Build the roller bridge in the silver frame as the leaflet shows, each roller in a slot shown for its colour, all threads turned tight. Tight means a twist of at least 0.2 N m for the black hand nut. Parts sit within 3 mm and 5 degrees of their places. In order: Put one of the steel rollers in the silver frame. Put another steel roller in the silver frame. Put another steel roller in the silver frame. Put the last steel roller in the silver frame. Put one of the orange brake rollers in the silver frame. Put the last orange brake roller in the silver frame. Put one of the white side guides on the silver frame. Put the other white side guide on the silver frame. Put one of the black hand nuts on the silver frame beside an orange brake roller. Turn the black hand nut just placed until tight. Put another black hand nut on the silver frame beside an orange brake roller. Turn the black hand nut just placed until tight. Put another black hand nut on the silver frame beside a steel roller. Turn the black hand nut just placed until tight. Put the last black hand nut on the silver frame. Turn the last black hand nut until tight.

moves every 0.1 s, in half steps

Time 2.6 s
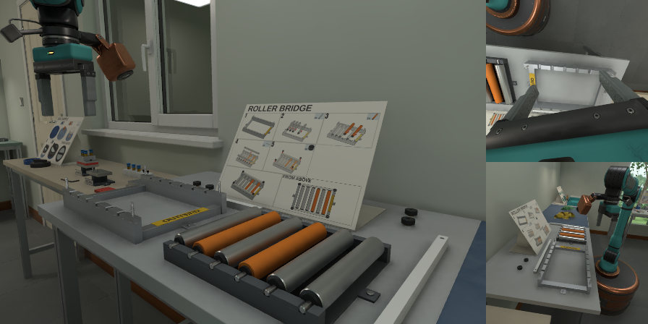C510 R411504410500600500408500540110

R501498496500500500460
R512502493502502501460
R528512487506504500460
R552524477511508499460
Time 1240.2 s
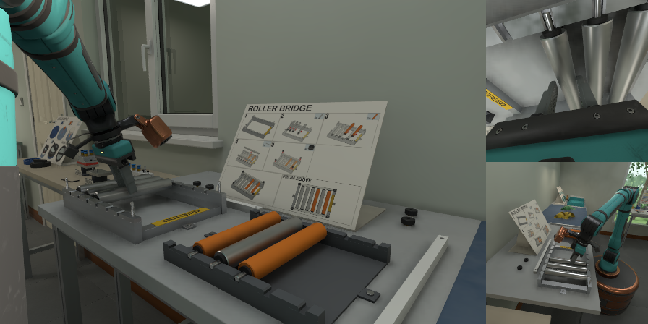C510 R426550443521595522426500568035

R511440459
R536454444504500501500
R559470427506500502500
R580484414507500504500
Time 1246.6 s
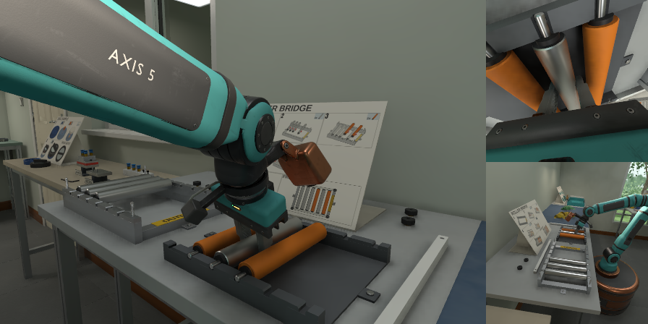C510 R503560374513590541428480566031

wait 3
R490488508
R488486507
hold
R487486509
hold
hold
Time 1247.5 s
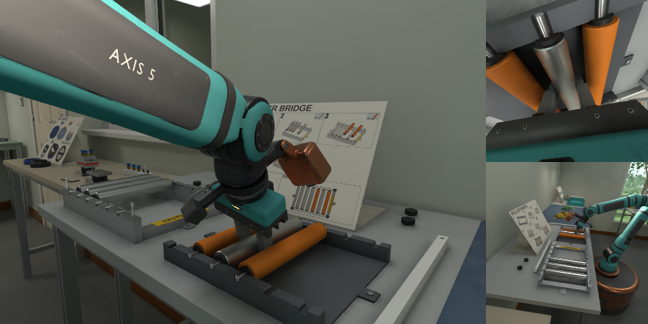C510 R503560374514590541428481567031

hold
hold
hold
hold
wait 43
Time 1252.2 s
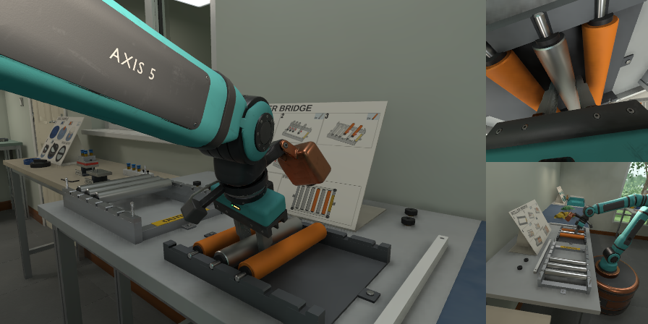C510 R503560374514590541428481567031

hold
hold
hold
R487486509
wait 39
R487486509
hold
hold
hold
hold
hold
hold
hold
hold
hold
hold
hold
hold
hold
hold
hold
hold
hold
hold
hold
hold
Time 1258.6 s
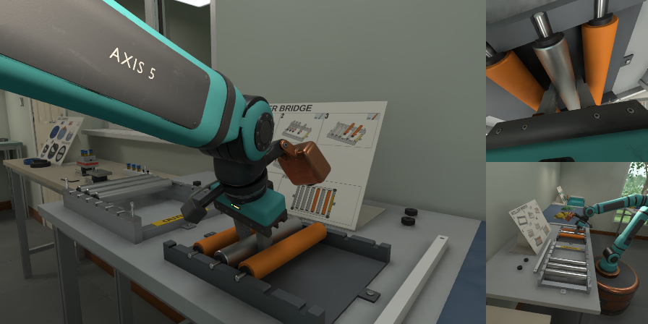C510 R503560374514590541428481567031

hold
hold
hold
hold
hold
hold
hold
hold
hold
hold
hold
hold
hold
hold
hold
hold
hold
hold
hold
hold
hold
hold
hold
hold
hold
hold
hold
hold
hold
hold
hold
R487486509
hold
hold
hold
hold
hold
hold
hold
hold
hold
hold
hold
hold
hold
hold
hold
hold
hold
hold
hold
hold
hold
hold
hold
hold
hold
hold
hold
hold
hold
hold
hold
hold
hold
hold
hold
hold
hold
hold
hold
hold
hold
hold
hold
hold
hold
hold
hold
hold
hold
hold
hold
hold
hold
hold
R487486509
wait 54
R487484509
hold
hold
hold
hold
hold
hold
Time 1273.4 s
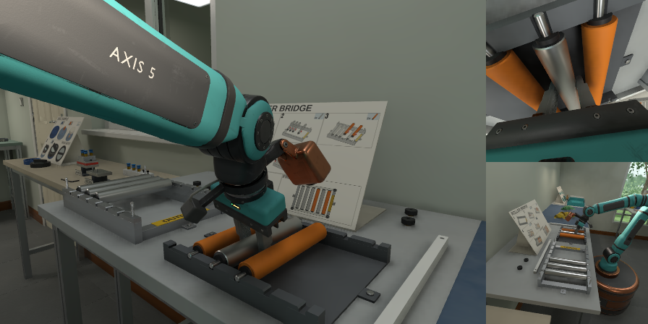C510 R503560374514590541428481567031

hold
hold
hold
hold
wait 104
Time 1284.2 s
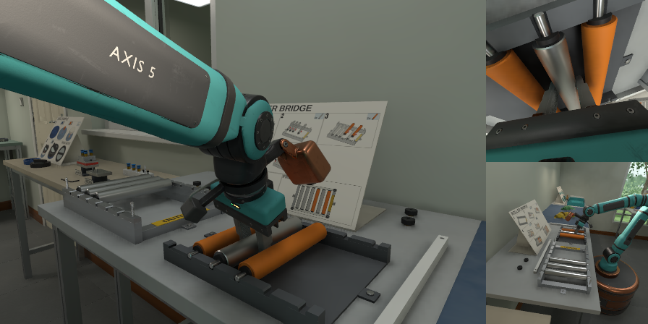C510 R503560374514590541428481567031

hold
hold
hold
hold
hold
hold
hold
hold
hold
hold
hold
hold
hold
hold
hold
hold
hold
hold
hold
hold
hold
hold
R485484508
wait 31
R487486509
hold
hold
hold
hold
hold
hold
hold
hold
hold
hold
hold
hold
hold
hold
hold
hold
hold
hold
hold
hold
hold
hold
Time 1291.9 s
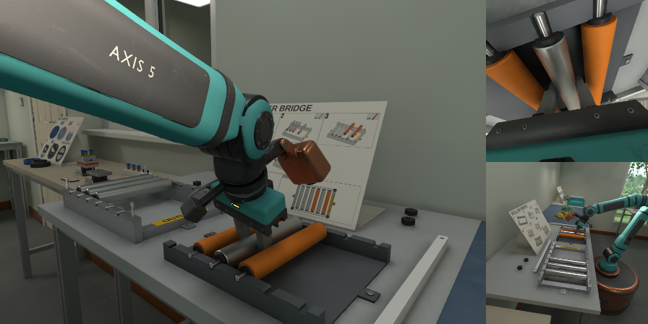C510 R503560374514590541428481567031

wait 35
R487486509
hold
hold
hold
hold
hold
hold
hold
hold
hold
hold
hold
hold
hold
hold
hold
hold
hold
R485484508
hold
hold
hold
hold
hold
hold
hold
hold
hold
hold
hold
hold
hold
hold
hold
hold
hold
hold
hold
hold
hold
hold
hold
hold
hold
hold
hold
hold
hold
hold
hold
hold
hold
hold
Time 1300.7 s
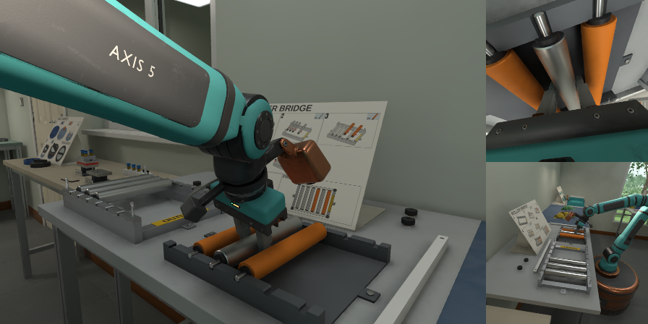C510 R503559374514590541428481567032

hold
hold
hold
hold
hold
hold
R485484508
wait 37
R485484508
hold
hold
hold
hold
R485482508
hold
hold
hold
hold
hold
hold
hold
R487482509
hold
hold
hold
hold
hold
hold
hold
hold
hold
hold
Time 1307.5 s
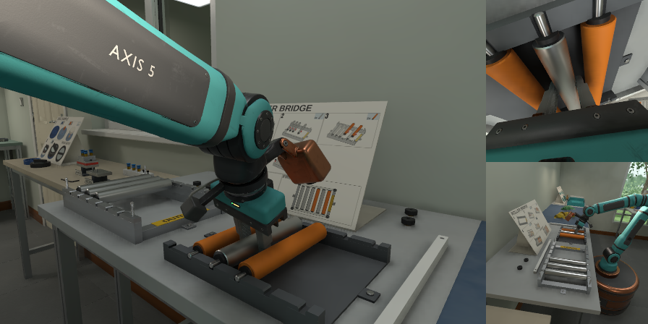C510 R503559374514590541428481567032

hold
hold
hold
hold
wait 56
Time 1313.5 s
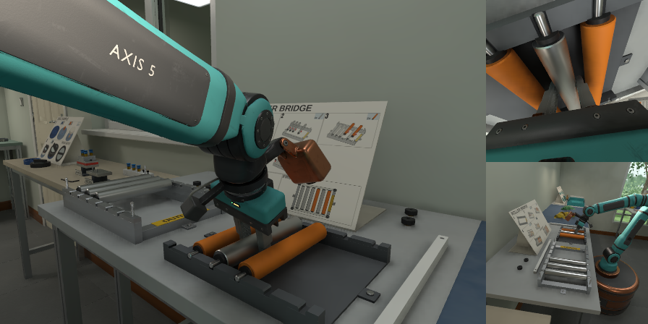C510 R503559374514590541428481567032

hold
R487482509
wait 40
R487482509
hold
hold
hold
hold
hold
hold
hold
hold
hold
hold
hold
hold
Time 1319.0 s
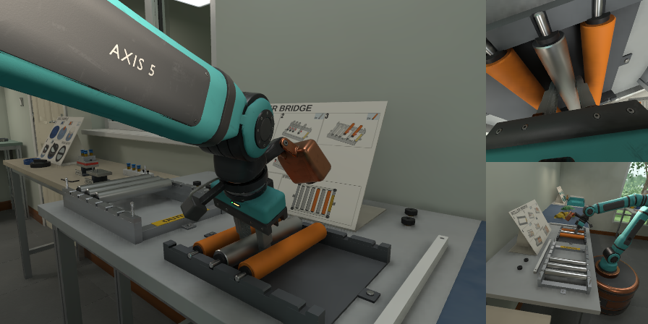C510 R503559374514590541428481567032

hold
hold
hold
hold
hold
hold
hold
hold
hold
hold
hold
hold
hold
hold
hold
hold
R485482508
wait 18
R487482509
hold
hold
hold
hold
hold
hold
hold
hold
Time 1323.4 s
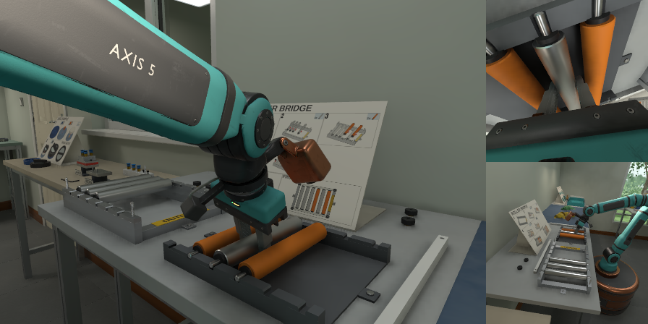C510 R503559374514590541428481567032

hold
hold
hold
hold
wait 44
